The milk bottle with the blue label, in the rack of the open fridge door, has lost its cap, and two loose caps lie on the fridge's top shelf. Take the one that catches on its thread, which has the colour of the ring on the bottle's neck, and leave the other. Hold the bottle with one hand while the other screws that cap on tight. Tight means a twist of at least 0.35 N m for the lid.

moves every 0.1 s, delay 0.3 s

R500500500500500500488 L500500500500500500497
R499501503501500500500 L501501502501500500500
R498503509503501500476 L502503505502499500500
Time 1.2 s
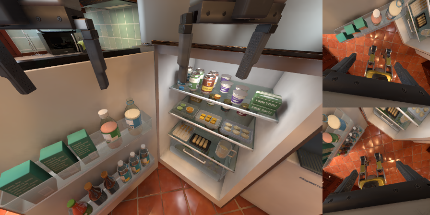C536 R520517300500600500599500514110e586476274 L455518292500600500599500514110e397477251

R495505518505503501500 L505506511505498501497
R492508527508504501473 L507510517508498502495
R490511535511505501500 L509512522510497502500
R488512542514506501488e488498507 L510514525512496502497
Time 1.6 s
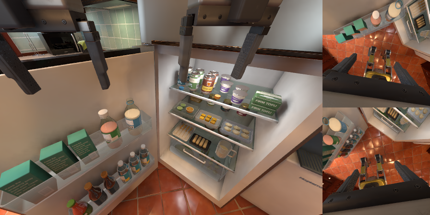C536 R519518304499600505599500512086e585476275 L457520295500600504599500515104e398476252

R488513545515506501500e485497507 L511515527513496502500
R488513546515506500488e484498509 L511514527513496502497
R488513546515507500500e482499511 L510514527513496503500
R488512546515507500500e481500511 L509514528513496503500
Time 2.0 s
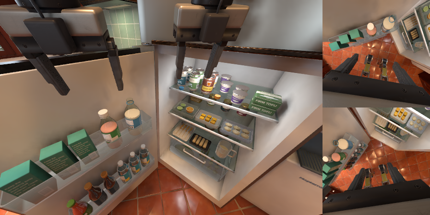C536 R514523321499597523600500503062e580476279 L461526305496598521598500521099e403475255

R490511543514506500500e481501511 L508512525512496503500
R491509538513505500500e482501509 L507510521510496503500
R493507528510504500500 L506508516508498502500
R495504519507502500500 L503505511506499501500
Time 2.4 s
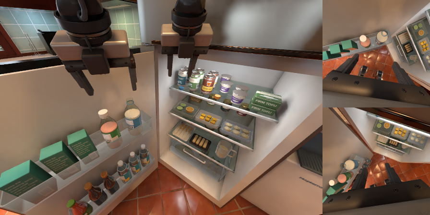C536 R510528341503590543600499493050e572476284 L465531317489592538596500527096e410473259

R497502510504501500500 L501502506504499501500
R499501504 L501501502
L501500500500500500500
hold
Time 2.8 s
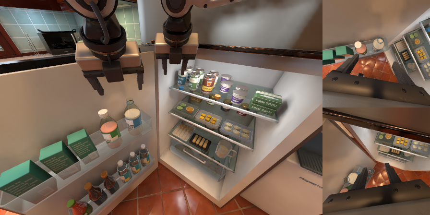C536 R507531350506585552599500489050e567477286 L467534322486588546596500530096e414472261

hold
R500501499 L500502500
R500506499e499506499 L500507500e501504498
R500513500e499513499 L500514500e501512497
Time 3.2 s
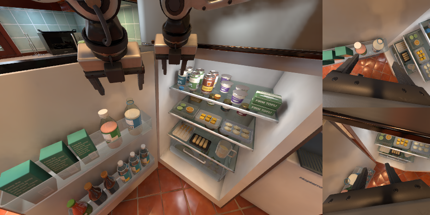C536 R507531350506585552599500489050e567477286 L467534322486588546596500530096e414472261

R500520500e499520500 L500519500e500519499
R500524500e500522501 L500524500e500522501
R500526500e500522502 L500526500e500522501
R500524500e500521501 L500524500e500521501
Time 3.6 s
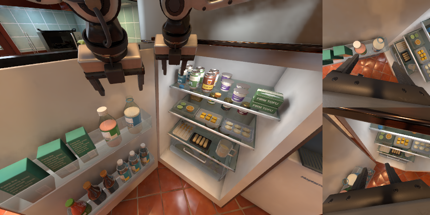C536 R507531350506585552599500489050e567475286 L467534322486588546596500530096e414471261

R500522500e500521501 L500521500e500520500
R500519500e500520500 L500519500e499520499
R500519500e500520499 L500518500e499520499
R500520500e500520500 L500520500e499521500
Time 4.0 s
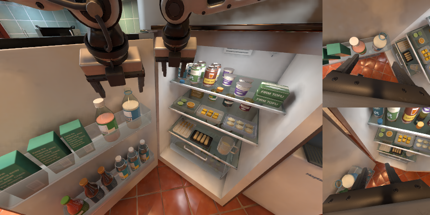C536 R507533350506585553599500489050e567476287 L467536322486588546596500530096e414471261

R500520500e500520500 L500521500e500520500
R500520500e500520500 L500521500e500520500
R501520500e500520500 L500519500e500520499
R500520500e500521500 L500519500e500520500
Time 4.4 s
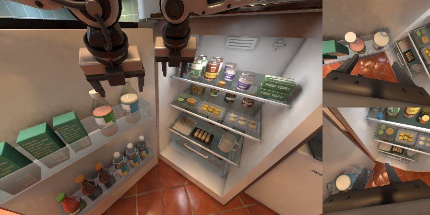C536 R507532350506585552599500489050e567477287 L467536322486588546596500530096e414472261

R500519500e500520500 L500519500e500520499
R500515500e499519499 L500515500e500520498
R500508500e499513498 L500508500e500514498
hold
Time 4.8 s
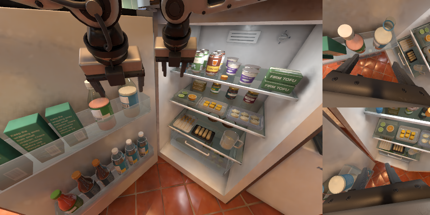C536 R507532350506585552599500489050e567477287 L467536322486588546596500530096e414472261

hold
R500501500
hold
hold
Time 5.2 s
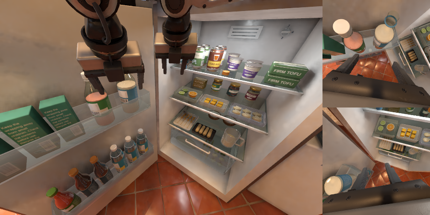C536 R507530350506585552599500489050e567476286 L467533322486588546595500530096e414472260

R501501506501501500500 L500502501501500500500
R503502513503502499500 L501502503503499501500
R505503524505504499500 L502503506505498502500
R508504533507505499500 L502503508507498502500
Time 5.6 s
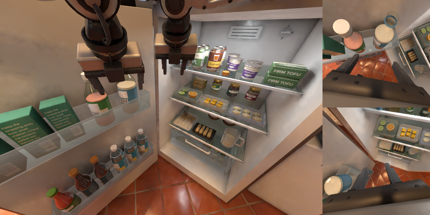C536 R507531351506585553599500489050e567477286 L467534323486587547596500530096e414472261

R510505541509506499500 L502504510509497503500
R512505546511506498500e493517518 L502504511510496504500
R514505548512505497500e497524521 L502505511510497504500
R516505549513503498500 L501505512510497504500
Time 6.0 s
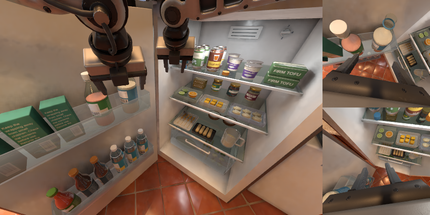C536 R511532365512579560598500481050e563480290 L468535326481582555594500533096e418470261

R517504548513501498500e500522516 L500504512510496504500
R519504547513500497500e501523516 L500504512511496504500
R520505547514499497500e504526515 L499505512511497505500
R521505545514497497500e507526513 L498504511510497505500e515503507
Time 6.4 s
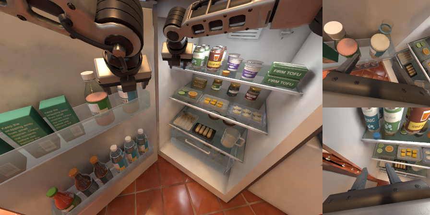C536 R517534383517568571597500476050e562487297 L468537330474572564593500538096e424469262

R520504540513496498500 L498504509508497504500e510506510
R517502533511495498500 L498503508507497503500e508506510
R512501523508496498500 L499502506506498503500e507504507
R508501515506497499500e505512504 L500502504504499502500e506502503
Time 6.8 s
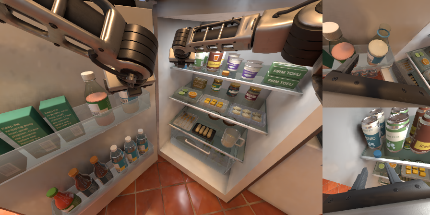C536 R526537405518550585598500479050e564500304 L467539336465559573590500543096e433470265

R504501507
R502500502
L499499500
hold
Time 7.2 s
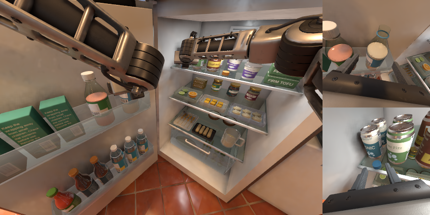C536 R530537412515543589599500484050e565504306 L467540338462553576589500545096e435471267

L500500500
hold
R500501502 L499501502
R501503504 L498503505
R501506508 L495507509
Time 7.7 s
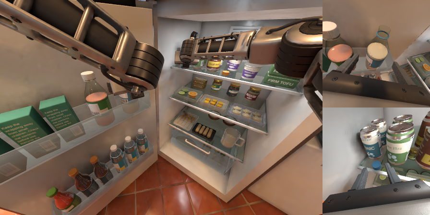C536 R530537412515542589599500484050e565504306 L467540338462553576589500545096e435471267

R501508513 L493511514
R501510516 L491513518
R502511516 L491513519
R502509514 L492511517
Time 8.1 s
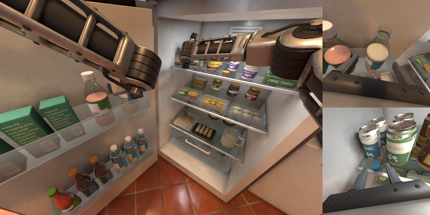C536 R531539416515542589599500484050e563507307 L465542342462553576589500545096e435473270

R501507511 L493510513e491513513
R500505507 L495507509e489513511
R500503504 L497504506e494507506
hold
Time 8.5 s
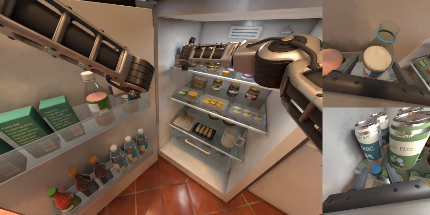C536 R532543422515542589599500484050e558513310 L462548349462553576589500545096e432478275

hold
hold
R501500500500500500468 L500500500500500500460
hold
R500500500
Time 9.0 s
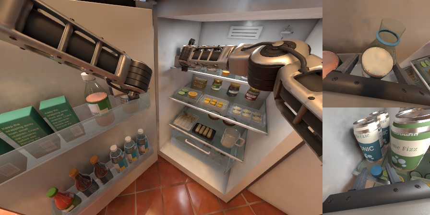C536 R532544423515542589599500484050e557514310 L461549351462553576589500545096e431480276

hold
hold
hold
hold
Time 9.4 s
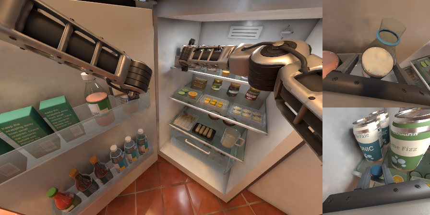C536 R532544423515542589599500484031e557514310 L461549351462553576589500545075e431480276

hold
R500497499 L500495500
R499494496 L500489500
R499492489500498500500 L500478500
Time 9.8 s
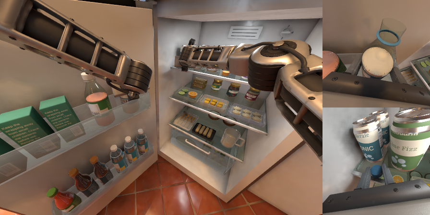C536 R532544423515542589599500484031e557514310 L461549351462553576589500545069e431480276

R500491481501496500500 L500470500
R500493471501493500500e535480487 L501463499
R498495463501490500500e541481483 L503462497501502500500
R497495456501488500500e545485479 L507467494501505500500
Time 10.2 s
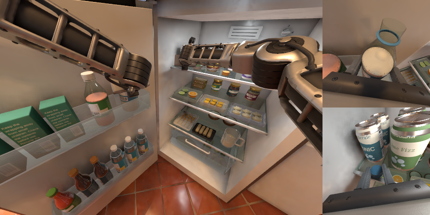C536 R532542419513542590599500486031e563510308 L461543350462554575589500545069e429477273

R496496452501487501500e545489476 L511475491501508500500
R495493451501486501500e542493475 L517485486501512500500
R494489452501485500500e539495473 L521492482500515500500
R493484453501484500500e534495473 L523497481500517500500
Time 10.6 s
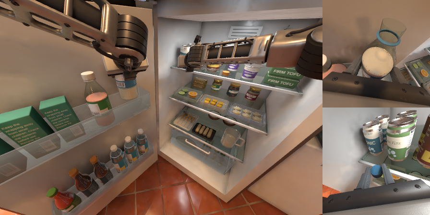C536 R531539405501540592600500499031e577504302 L462530349465553577591500542069e427473268

R491481455501484500500e530495472 L523499481500518500500
R490478456500485500500e526496473 L523499482500519500500
R489476458500485500500e524502476 L522499482500519500500
R488472460500485500500e521502477 L521499482501518500500
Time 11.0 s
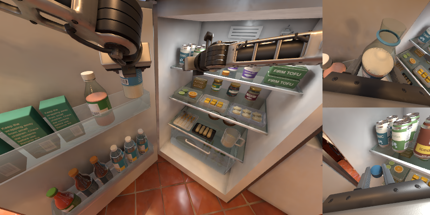C536 R528534381478538590597500524031e597501287 L472526341485553583598500518069e420471262

R486469461499485500500 L521500482501518500500
R485467463499485499500 L520499483500518500500
R484465464499485499500 L519499483500518500500
R483465466499486500500 L518500483500518500500
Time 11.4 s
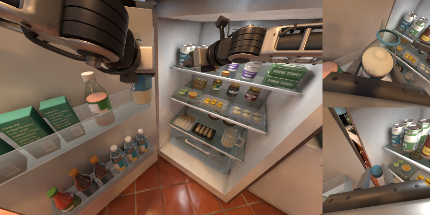C536 R523524365461538584591500542031e605501279 L480526334506553585600500493069e415471260

R481465466499486500500 L518500484500518500500
R479467467499486499500 L517499485500518500500e489505498
R477468467499487499500 L515499486500516500500e491504497
R474472466499488499500 L511500488501513500500e493504498
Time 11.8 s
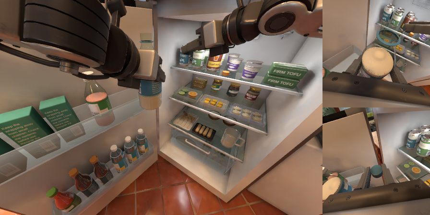C536 R515508348442539572578500563031e608497271 L490526326532553579593500462069e407474259

R473477466499488499500 L508500491501509500500
R473485467500489500500e491487500 L504499495500505500500
R474494469500491500500 L502499498
R478500474500494500500 L500499500500501500500
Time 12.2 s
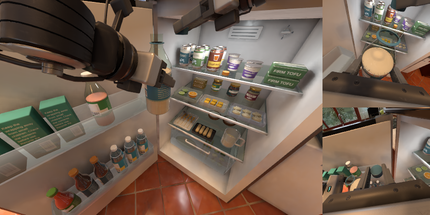C536 R505494333431542559564500576031e605492271 L496526320549553570582500443069e404476259

R484504482499496500500 L500499500
R491504490
R496504496500499500500
hold
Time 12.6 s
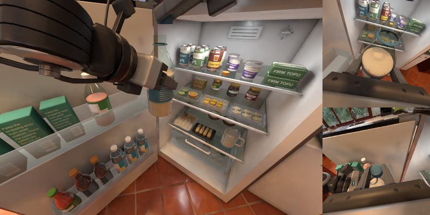C536 R495492322425542551556500583031e602489271 L497527320551553568580500440069e404476259

hold
hold
R501501499502500503500
R502502498504500507500
